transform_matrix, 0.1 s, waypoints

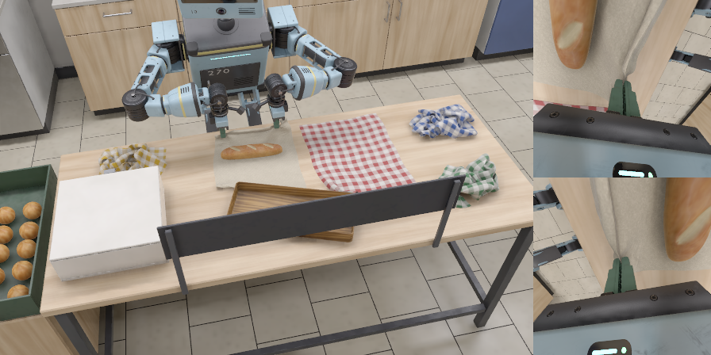R 393 -83 43, -8 0 -100, 100 -1 -8, 2. L 418 137 70, -10 1 -99, -99 1 10, 2. Base. Camera 1980 -170 1386, -69 11 -71, 20 98 -3
right matrix: 0.014 0.997 -0.080 0.393 1.000 -0.013 0.004 -0.083 0.003 -0.080 -0.997 0.043; gripper: 0.002
left matrix: -0.008 -0.995 -0.100 0.418 -1.000 0.007 0.010 0.137 -0.009 0.100 -0.995 0.070; gripper: 0.002
base: 0.000 0.000 0.000

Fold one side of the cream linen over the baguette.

right matrix: 0.013 0.996 -0.091 0.408 1.000 -0.012 0.010 -0.083 0.009 -0.091 -0.996 0.073; gripper: 0.000
left matrix: -0.009 -0.995 -0.101 0.424 -1.000 0.008 0.010 0.137 -0.009 0.101 -0.995 0.082; gripper: 0.000
